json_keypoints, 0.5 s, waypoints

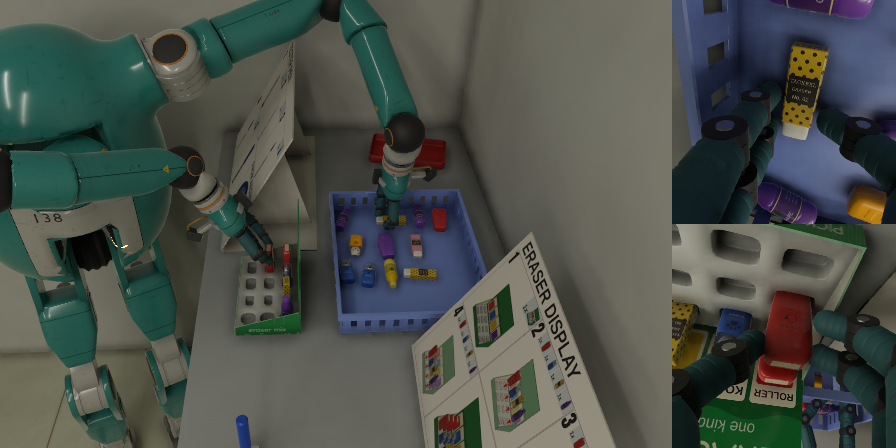R 278 294 60, 17 49 -85, -98 15 -11, 26, tips 0 -19 146, 12 26 147, -12 22 146. L 236 577 26, -23 3 -97, 92 -32 -23, 22, tips 0 29 143, 12 -10 156, -12 -10 156. Base. Camera 1104 35 862, -68 34 -65, 43 90 2
{"right": {"points": [257.9, 235.0, 162.2, 301.1, 290.5, 62.3, 255.7, 297.4, 57.2], "thumb": [0.0, -19.2, 145.6], "index": [11.5, 26.1, 146.6], "middle": [-11.5, 22.0, 145.7]}, "left": {"points": [263.3, 573.7, 142.8, 255.2, 570.3, 21.3, 216.4, 583.7, 30.8], "thumb": [0.0, 29.1, 143.3], "index": [11.5, -9.9, 155.9], "middle": [-11.5, -10.4, 156.1]}, "base": [0.0, 0.0, 0.000]}

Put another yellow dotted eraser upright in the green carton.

{"right": {"points": [258.3, 234.9, 161.1, 294.2, 291.6, 60.5, 264.0, 296.2, 57.0], "thumb": [0.0, -13.7, 144.6], "index": [11.5, 26.5, 146.7], "middle": [-11.5, 13.8, 143.6]}, "left": {"points": [262.8, 574.1, 141.5, 244.6, 573.8, 22.5, 226.2, 580.2, 27.0], "thumb": [0.0, 15.7, 142.6], "index": [11.5, -10.3, 156.0], "middle": [-11.5, -13.7, 156.6]}, "base": [0.1, 0.0, 0.000]}
